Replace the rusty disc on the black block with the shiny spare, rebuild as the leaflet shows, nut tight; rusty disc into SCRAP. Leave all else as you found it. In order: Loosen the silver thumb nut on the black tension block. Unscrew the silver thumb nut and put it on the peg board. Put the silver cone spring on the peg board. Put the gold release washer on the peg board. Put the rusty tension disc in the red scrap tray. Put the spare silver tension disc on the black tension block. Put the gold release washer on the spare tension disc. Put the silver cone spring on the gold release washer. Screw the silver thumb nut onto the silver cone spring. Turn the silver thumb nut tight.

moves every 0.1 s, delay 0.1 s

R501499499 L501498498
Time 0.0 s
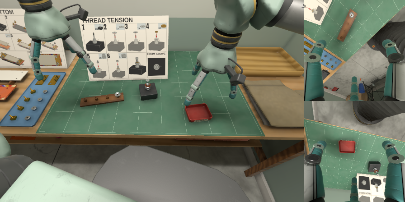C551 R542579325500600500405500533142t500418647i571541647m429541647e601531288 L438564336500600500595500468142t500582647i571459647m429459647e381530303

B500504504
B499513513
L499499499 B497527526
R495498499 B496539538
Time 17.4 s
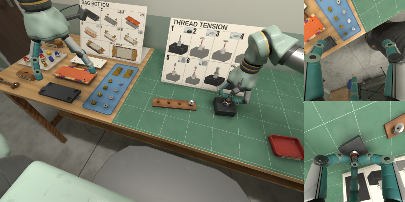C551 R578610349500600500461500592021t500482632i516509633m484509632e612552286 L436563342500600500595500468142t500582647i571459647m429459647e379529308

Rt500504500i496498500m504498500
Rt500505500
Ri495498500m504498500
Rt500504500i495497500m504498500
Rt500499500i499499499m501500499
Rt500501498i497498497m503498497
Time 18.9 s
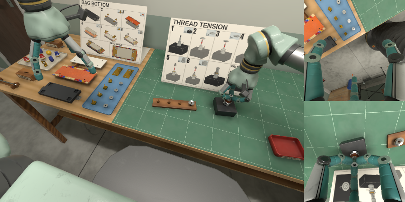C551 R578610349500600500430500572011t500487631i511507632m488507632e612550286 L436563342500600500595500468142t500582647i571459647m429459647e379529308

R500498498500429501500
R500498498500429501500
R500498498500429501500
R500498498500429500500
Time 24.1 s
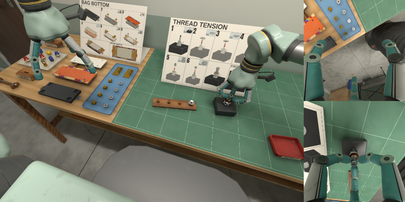C551 R578610349500600500434500425020t500482633i516509632m485509632e611542287 L436563342500600500595500468142t500582647i571459647m429459647e379529308

R500499499500571500500
R501499498500571500500
R500499499500571500500
R501499498500571500500
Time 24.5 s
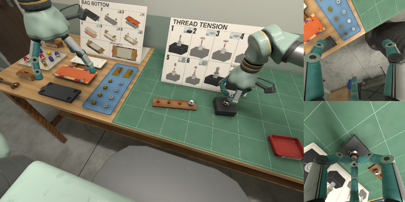C551 R578610349500600500400500494020t500482633i516509632m485509632e612545286 L436563342500600500595500468142t500582647i571459647m429459647e379529308

R500499499500571500500
R500499499500570500500
R500499499500561500500
R501499499500548500500
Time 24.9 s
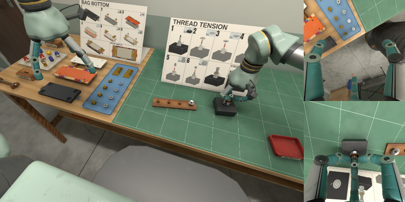C551 R578610349500600500425500567020t500482633i516509632m485509632e612549286 L436563342500600500595500468142t500582647i571459647m429459647e379529308

R501499498500530500500
hold
hold
hold
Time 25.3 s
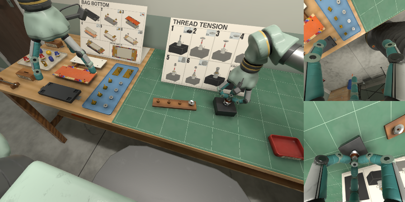C551 R578610349500600500460500592020t500482633i516509632m485509632e612551286 L436563342500600500595500468142t500582647i571459647m429459647e379529308

hold
R500499499500500500500t500504500i496498500m503498500
Rt500505500m504497500
Rt500505500i496498500
Rt500504500i496498500m502499500
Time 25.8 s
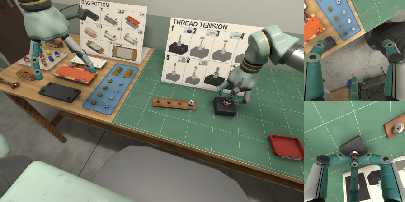C551 R578610349500600500461500592015t500485633i514508633m486508633e612551286 L436563342500600500595500468142t500582647i571459647m429459647e379529308

Rt500500499i499500499m501499499
Rt500502498i496498497m504498497
Rt500503497i495497496m506497496
hold
R501498498500498500500
R501498499500489500500
R501498499500477500500
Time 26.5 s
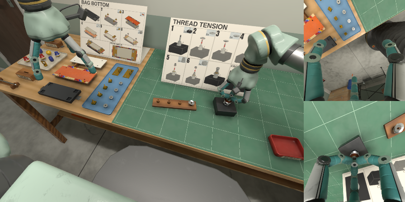C551 R578610349500600500461500592011t500487632i512506632m488507632e612551286 L436563342500600500595500468142t500582647i571459647m429459647e379529308

R500498499500459500500m505497497
R500498499500444500500
R500498499500434501500
R500498499500430501500t500504498i495497497m506497497
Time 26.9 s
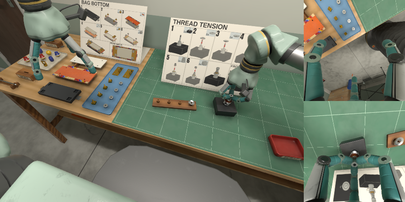C551 R578610349500600500430501572011t500487632i512506632m488507632e612549287 L436563342500600500595500468142t500582647i571459647m429459647e379529308

R500498499500429501500i494497497m507497496
R500498498501429500500t500505497i493497496m508497495
R500498498501429500500
R500498498501429500500
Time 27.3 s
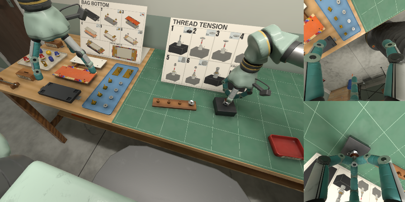C551 R578610349500600500400500502011t500487632i511506632m488506632e611545287 L435563342500600500595500468142t500582647i571459647m429459647e378529308

R500498498500429500500i494497496
R500498498500429500500
R500498498500428500500
R500498498500428500500
